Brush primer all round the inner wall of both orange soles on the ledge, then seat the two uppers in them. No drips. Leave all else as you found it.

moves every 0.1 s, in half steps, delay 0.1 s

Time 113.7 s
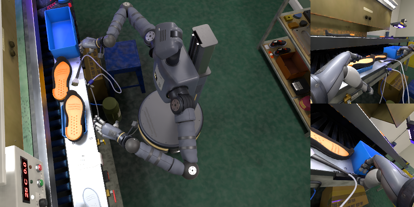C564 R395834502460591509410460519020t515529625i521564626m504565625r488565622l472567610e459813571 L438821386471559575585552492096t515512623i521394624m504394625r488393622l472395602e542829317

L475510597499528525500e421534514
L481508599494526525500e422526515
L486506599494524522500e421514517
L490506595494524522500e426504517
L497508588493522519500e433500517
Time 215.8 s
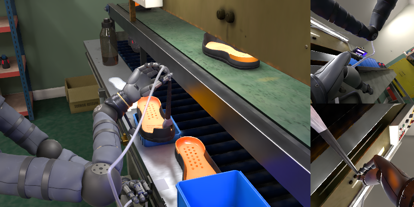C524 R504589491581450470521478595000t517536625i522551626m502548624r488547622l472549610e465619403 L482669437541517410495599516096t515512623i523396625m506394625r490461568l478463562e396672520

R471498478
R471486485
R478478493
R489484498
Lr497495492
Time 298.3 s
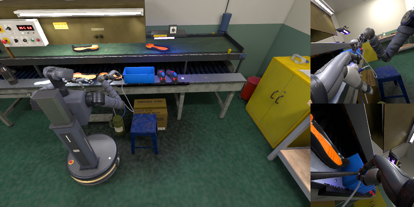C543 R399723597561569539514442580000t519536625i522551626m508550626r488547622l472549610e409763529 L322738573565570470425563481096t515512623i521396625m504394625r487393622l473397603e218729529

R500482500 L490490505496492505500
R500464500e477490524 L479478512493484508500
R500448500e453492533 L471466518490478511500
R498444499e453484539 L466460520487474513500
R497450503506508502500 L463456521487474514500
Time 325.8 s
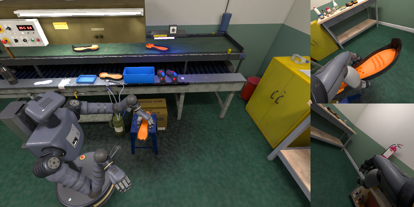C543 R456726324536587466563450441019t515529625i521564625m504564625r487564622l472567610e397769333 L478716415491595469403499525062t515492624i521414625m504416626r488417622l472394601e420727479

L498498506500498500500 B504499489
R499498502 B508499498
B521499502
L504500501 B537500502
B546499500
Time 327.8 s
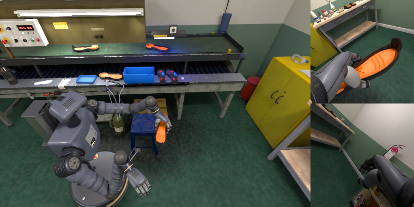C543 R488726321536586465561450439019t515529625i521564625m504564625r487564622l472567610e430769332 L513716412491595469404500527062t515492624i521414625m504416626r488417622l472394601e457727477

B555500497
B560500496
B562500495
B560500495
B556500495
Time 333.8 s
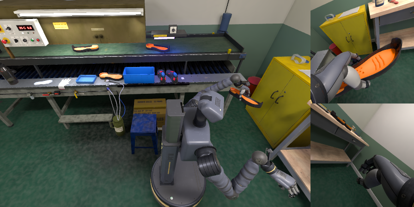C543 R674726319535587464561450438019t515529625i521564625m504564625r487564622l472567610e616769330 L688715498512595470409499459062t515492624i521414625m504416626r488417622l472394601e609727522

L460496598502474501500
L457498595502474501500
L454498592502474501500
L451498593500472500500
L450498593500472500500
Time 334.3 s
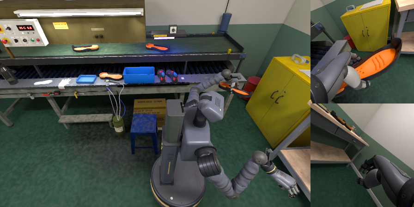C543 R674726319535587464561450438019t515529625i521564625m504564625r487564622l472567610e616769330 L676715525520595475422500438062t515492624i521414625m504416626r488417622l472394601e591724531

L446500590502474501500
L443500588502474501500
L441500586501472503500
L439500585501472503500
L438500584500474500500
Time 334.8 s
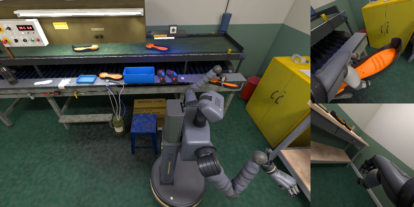C543 R674726319535587464561450438019t515529625i521564625m504564625r487564622l472567610e616769330 L662715550526595481440500420062t515492624i521414625m504416626r488417622l472394601e581728532

L434500581500474500500
L432500581501472503500
L431500578501472503500
L431502578502472501500
L431502578502472501500
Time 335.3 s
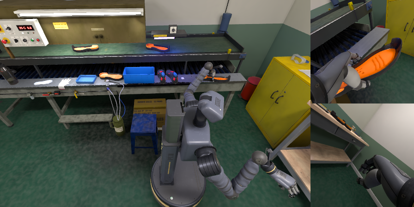C543 R674726319535587464561450438019t515529625i521564625m504564625r487564622l472567610e616769330 L642715575530595489465501406062t515492624i521414625m504416626r488417622l472394601e576733531

L432502576499474502500
L442500565499478502500
L456500548502484501500
L476500526502490501500
hold
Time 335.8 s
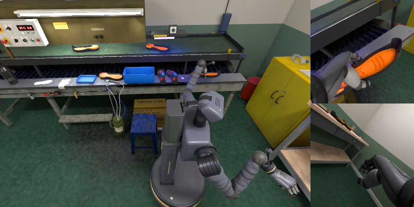C543 R674726319535586464561450438019t515529625i521564625m504564625r487564622l472567610e616769330 L628716591531595495482500402062t515492624i521414625m504416626r488417622l472394601e574732531

hold
L501496498
hold
hold
L500508525
L498518554
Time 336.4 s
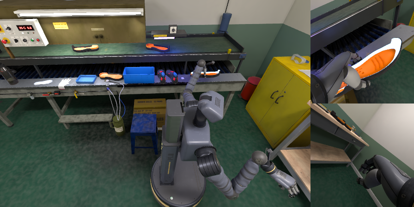C543 R674726319535586464561450438019t515529625i521564625m504564625r487564622l472567610e616769330 L628715591531595495483501401062t515492624i521414625m504416626r488417622l472394601e574732531

L496530579
L496534594
L496538598
L496538594e497444516
L496546575
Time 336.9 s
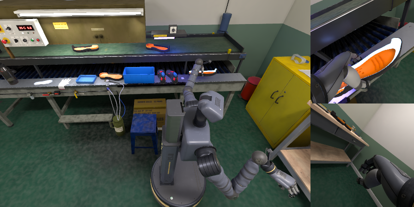C543 R674726319535586464561450438019t515529625i521564625m504564625r487564622l472567610e616769330 L628725615531595494482500402062t515492624i521414625m504416626r488417622l472394601e575721535

L495552551
L498554531
L499550516
L500544506
L499534502
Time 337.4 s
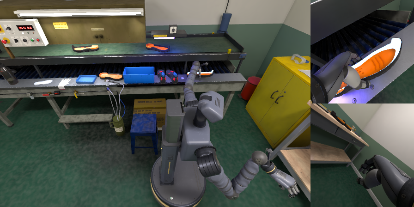C543 R674726319535586464561450438019t515529625i521564625m504564625r487564622l472567610e616769330 L627740625531595495482500402062t515492624i521414625m504416626r488417622l472394601e575721535

L500524500
L500514500
L500506500
hold
hold
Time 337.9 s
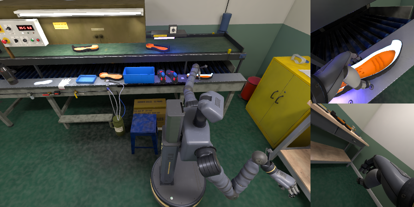C543 R674726319535587464560450438019t515529625i521564625m504564625r487564622l472567610e616769330 L627744626531595496483501402062t515492624i521414625m504416626r488418622l472394601e576723534

L500502506
L500502513
L501500517
L499502516t500487499i500507500m501504500
L497502509t500496500i500502500m500501500
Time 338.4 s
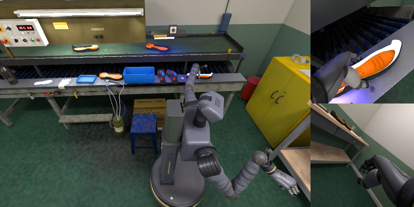C543 R674726319535587464560450438019t515529625i521564625m504564625r487564622l472567610e616769330 L627744628531595495483501402062t516492624i521414625m504416625r488418621l472394601e577718535

L499504504t500501500i500499500m500499500r500499500l500499499
Lt500502500i500498500m500498500r500498500l500498498
Lt500502500i500496500m500496500r500496500l500496497
Lt500502500i500495500m500495500r500494500l500495497
Lt500510500i500489500m500487500r500486500l500491493
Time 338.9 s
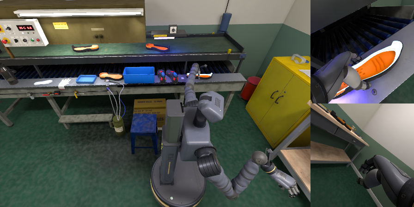C543 R674726319535587464560450438019t515529625i521564625m504564625r487564622l472567610e616769330 L627745629531595496483501402070t515497624i521411625m504413626r489417621l472391598e577717535

Lt500520497i500487499m500481499r499473500l498486487
Lt500523493i500481494m500478496r499471497
Li500486495m500484496r498472492
Lt500505497m500492497r499485493l499496495
Li500497499r500499499
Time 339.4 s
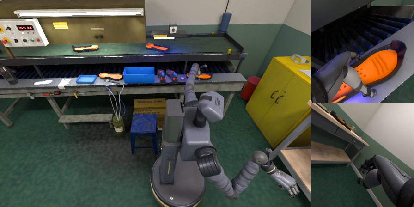C543 R674726319535586464561450438019t515529625i521564625m504564625r487564622l472567610e616769330 L627745629531595495483501402096t516521619i521391621m504389623r488385618l470377586e577717535

Lt500497501r500507502l500500499
Ll501502502
Lr500504501l501503504
Lt501498501l501503504
Ll501503504
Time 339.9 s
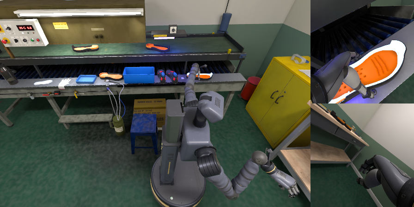C543 R674726319535587464560450438019t515529625i521564625m504564625r487564622l472567610e616769330 L627745629531595495483501402096t516520619i521388620m504387622r487386617l471380589e577717535

Lt502498501l501505505
Lt501498501l500505505
Lt499498500l500506505
hold
Lt498499500
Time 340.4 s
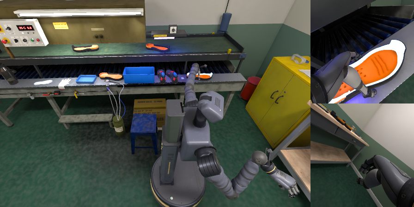C543 R674726319535587464561450438019t515529625i521564625m504564625r487564622l472567610e616769330 L627745629531595495482501402096t517518619i521388620m504387622r487387618l472387596e577717535

L498496499t499501500
L494486500t499501500
L491474501
L489462502
L485454499
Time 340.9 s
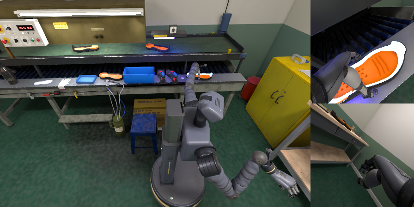C543 R674726319535587464561450438019t515529625i521564625m504564625r487564622l472567610e616769330 L626741629531595495483501402096t515518619i521388620m504387622r487387618l472389598e577714536

L483448494
L484444486
L484448478
L486462478
L494482487
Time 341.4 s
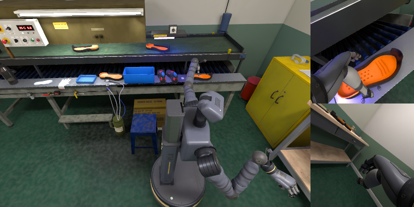C543 R674726319535587464560450438019t515529625i521564625m504564625r487564622l472567610e616769330 L622728627531595495483501402096t515518619i521388620m504387622r487387618l472389598e575713536

hold
hold
hold
hold
L489488490500492500500t500496503i500505503m500505503r500504503l500505504
L475476479501480498500
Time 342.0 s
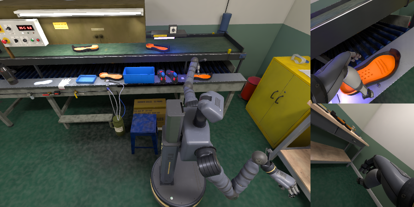C543 R674726319535587464560450438019t515529625i521564625m504564625r487564622l472567610e616769330 L621726625531595495483501401096t515518619i521388620m504387622r487387618l472389598e575716536

L465466471501470496500t500495503i500506503m500506503r500505503
L457462466501464498500t500496501m500502500r500504502l500503502
L453460465503462499500t500490503i500505502m500503501
L453460465503462499500t500496501i500501500m500501500
L452464467501462498500t500492503i500503501m500503501
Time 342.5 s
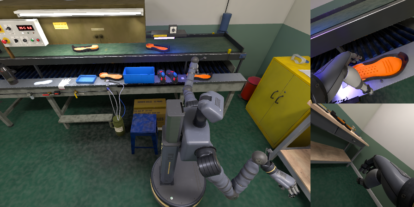C543 R674726319535587464560450438019t515529625i521564625m504564625r487564622l472567610e616769330 L610716617533594508514503401096t515509624i521395624m504393625r487393622l472395602e574726534

L453470471501462498500t500487503i500507502m500505501e492508497
L451476477501462496500t500504499i500499500m500500501e490506499
L450482481501462496500t500508498i500497499m500498500
L453488484501462498500
L454492486501462498500
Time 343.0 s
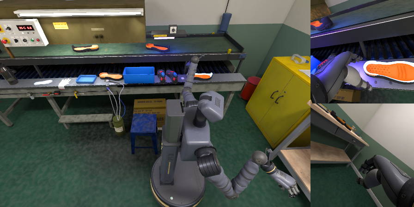C543 R674726319535587464561450438019t515529625i521564625m504564625r487564622l472567610e616769330 L598709611532593520545504411096t515507624i521396625m504395626r487393622l472396602e573728533

L453494490501462498500
L452496492503462499500
L452496492503462499500
L452498492501462498500
L454498493501462498500
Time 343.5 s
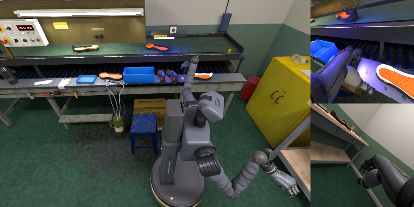C543 R674726319535587464561450438019t515529625i521564625m504564625r487564622l472567610e616769330 L584708609524592532574504433096t515512623i521395624m504394625r487393622l472396602e572729533

L454498493503462499500
L454496493503462499500
L454496493501462498500e508496501
L454498493501462496500e519496500
L454498493503462497500e523496500
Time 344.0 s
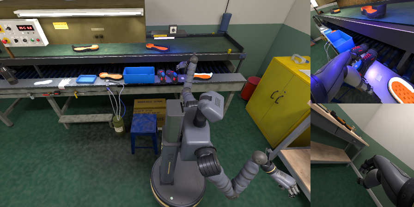C543 R674726319535586464560450438019t515529625i521564625m504564625r487564622l472567610e616769330 L570707607512590541595502468096t515512623i521395624m504394625r487393622l472396602e574728533

L454498493503462499500e525492500
L454498493503464499500e520488503
L460496495501470498500e509486503
L468498495501476498500e503488503
L482498496500486500500e504494501
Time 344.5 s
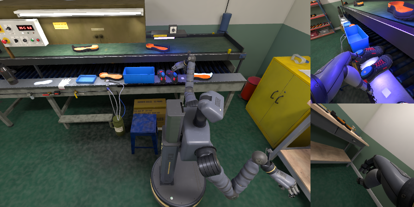C543 R674726319535587464561450438019t515529625i521564625m504564625r487564622l472567610e616769330 L558706606501589545600500497096t515512623i521395624m504394625r487393622l472396602e578726533

Le502498501
L500500500
hold
hold
hold
hold
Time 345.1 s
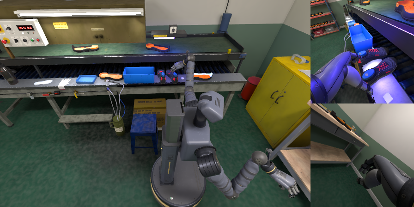C543 R674726319535587464561450438019t515529625i521564625m504564625r487564622l472567610e616769330 L556706605499589545600500503096t515512623i521395624m504394625r487393622l472396602e578725533

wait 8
L494518519500490500500t500492501i500509501m500508500r500508500l500506503e511496499
L487536538498480499500t500489501m500512500r500512500l500509505e523484501
L484554554496476499500t500493501i500508501m500512500r500511500e517472506
L479562561498474499500t500495500i500506500m500505500r500504500l500506503
L482564553498478499500t500499500i500502500m500499500r500504500
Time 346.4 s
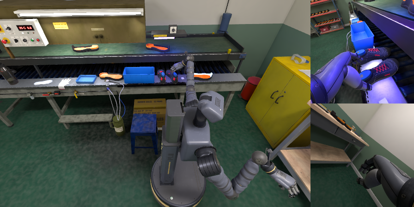C543 R674726319535587464561450438019t515529625i521564625m504564625r487564622l472567610e616769330 L553715615493590542598500518083t515502624i521404625m504406625r487405622l472404607e581720534

L486562542500488500500t500494501i500503501m500500499
L489558532500494500500t500497500i500501500m500503500
L493554527t500494500i500504500m500502500
L495544521t500489500i500507500m500503500
L495532515t500501500i500499500m500501500
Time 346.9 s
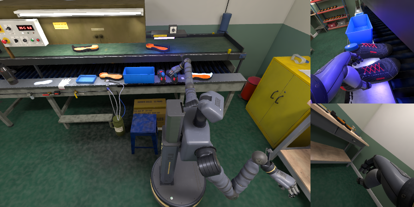C543 R674726319535587464561450438019t515529625i521564625m504564625r487564622l472567610e616769330 L549732625489591541596500527073t515496625i521409626m504407625r487408622l472406608e579715536

L497518508i500498500
hold
hold
hold
hold
hold
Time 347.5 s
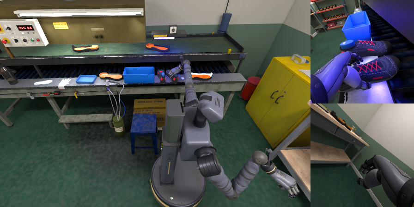C543 R674726319535587464561450438019t515529625i521564625m504564625r487564622l472567610e616769330 L549735626489591541596500526074t515498625i521408626m504408625r487408622l472407608e578715536

Lt500497500i500504500m500505500r500505500l500504501
hold
Li500504500m500505500r500505500l500504501
Lt500497500i500504500m500505500r500505500l500507501
Li500504500m500505500r500505500
Lt500497500i500504500m500505500r500505500l500505500
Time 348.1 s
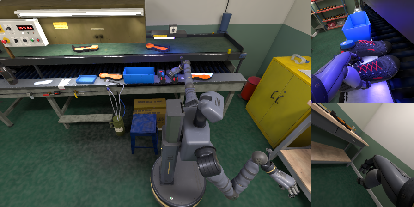C543 R674726319535587464561450438019t515529625i521564625m504564625r487564622l472567610e616769330 L549735626489591541596500526063t515494625i521415626m504416625r488416622l472416610e578715536

Lt500497500i500504500m500505500r500505500l500504500
Li500504500m500505500r500505500l500504500
Lt500497500i500505500m500501500r500505500l500504500
Lt500502500i500505500m500499500r500501500l500504500
Li500505500m500499500l500504500
Lt500497500i500501500m500502500r500501500l500502500
Lt500489499i500504499m500504499
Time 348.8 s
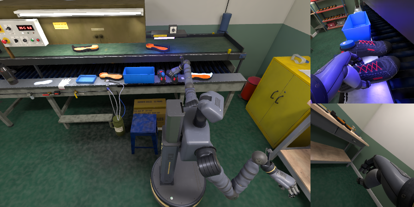C543 R674726319535587464560450438019t515529625i521564625m504564625r487564622l472567610e616769330 L549735626489591541596500526058t515494625i521422626m504419625r488421622l472423609e578715536

Lt501482499i500507499m500505499r500502500
Lt501482499i500509499m500504499r500503499
Lt501482498i500511498m500506499l500501500
Lm500507499
Lt500483498i500511498r500503500
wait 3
L498498499r500503500
Lt500482498i500511499m500507499
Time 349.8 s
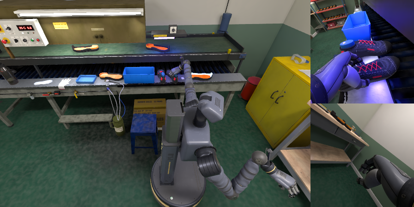C543 R674726319535587464561450438019t515529625i521564625m504564625r487564622l472567610e616769330 L549735626489591541596500527048t515488624i521425625m504424625r487425622l472424609e578715536

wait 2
Lr500503499
L500496500
L499484497
L501468492502502501500
L510446482502510501500
L522430472500518500500
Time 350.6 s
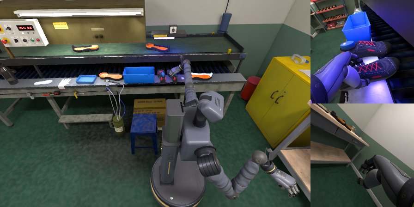C543 R674726319535586464560450438019t515529625i521564625m504564625r487564622l472567610e616769330 L549731625490591541597500525045t514487625i521427625m504426625r487426621l472424609e579717535

L534432463500528500500
L541444459502536501500
L546456463502538501500
L547460474500536500500
L547470486500536500500t502483497i499509498
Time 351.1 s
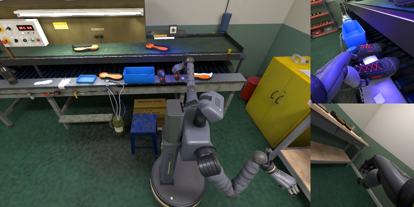C543 R674726319535586464560450438019t515529625i521564625m504564625r487564622l472567610e616769330 L560717616502591542600500495045t514487625i521427625m504426625r487426621l472424609e585726532

L547480499500538500500
L546488507500538500500
L545490509500538500500
L545492509500538500500e499504497
L545492511500536500500
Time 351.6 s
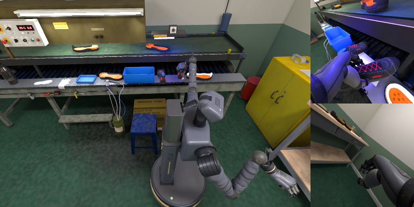C543 R674726319535586464560450438019t515529625i521564625m504564625r487564622l472567610e616769330 L572714617514591539593501464045t515486624i520427625m504426625r487426621l472424609e587727531

L543492510501536498500
L543492510503538499500
L543492510502538501500
L542492512500538500500
L542490512500538500500
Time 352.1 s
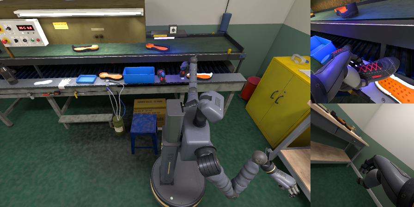C543 R674726319535586464561450438019t515529625i521564625m504564625r487564622l472567610e616769330 L586714620526591531575501433045t515486624i520427625m504426625r487426621l472424609e587727531

L543490510500536500500
L543492510501536498500
L543492510501538498500
L545490511500538500500
L545490511500536500500
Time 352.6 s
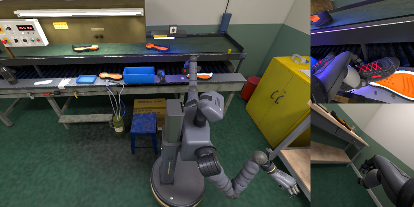C543 R674726319535586464561450438019t515529625i521564625m504564625r487564622l472567610e616769330 L600713624536592518543501410045t515486624i520427625m504426625r487426621l472424609e587722533

L544490513501536498500
L546492514500538500500
L547490512500538500500
L547490512501536498500
L541490510501530498500
